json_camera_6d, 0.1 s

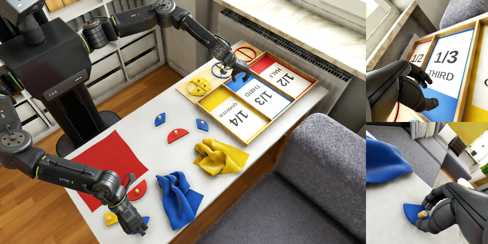R -147 341 875, 5 58 81, 64 61 -47, 27, tips 13 20 105, 20 59 105, 5 60 105, -8 34 56, -18 33 50. L 254 -191 1174, 7 55 83, -99 11 2, 29, tips 12 -19 105, 20 -59 105, 5 -60 105, -8 -34 55, -18 -33 50. Base. Camera 926, -5 -58 -81
{"right": {"position": [-0.147, 0.341, 0.875], "rotation": [0.766, -0.544, 0.341, 0.640, 0.606, -0.472], "gripper": 0.027, "thumb": [0.013, 0.020, 0.105], "index": [0.020, 0.059, 0.105], "middle": [0.005, 0.060, 0.105], "ring": [-0.008, 0.034, 0.056], "little": [-0.018, 0.033, 0.050]}, "left": {"position": [0.254, -0.191, 1.174], "rotation": [0.079, 0.831, -0.551, -0.994, 0.107, 0.019], "gripper": 0.029, "thumb": [0.012, -0.019, 0.105], "index": [0.020, -0.059, 0.105], "middle": [0.005, -0.060, 0.105], "ring": [-0.008, -0.034, 0.055], "little": [-0.018, -0.033, 0.050]}, "base": [0.000, 0.000, 0.000]}

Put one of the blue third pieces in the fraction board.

{"right": {"position": [-0.147, 0.341, 0.875], "rotation": [0.766, -0.544, 0.341, 0.641, 0.606, -0.472], "gripper": 0.017, "thumb": [0.013, 0.025, 0.105], "index": [0.020, 0.056, 0.105], "middle": [0.005, 0.055, 0.105], "ring": [-0.009, 0.034, 0.056], "little": [-0.018, 0.033, 0.050]}, "left": {"position": [0.254, -0.191, 1.174], "rotation": [0.079, 0.831, -0.551, -0.994, 0.107, 0.018], "gripper": 0.028, "thumb": [0.013, -0.019, 0.105], "index": [0.020, -0.059, 0.105], "middle": [0.005, -0.060, 0.105], "ring": [-0.008, -0.034, 0.055], "little": [-0.018, -0.033, 0.050]}, "base": [0.000, 0.000, 0.000]}
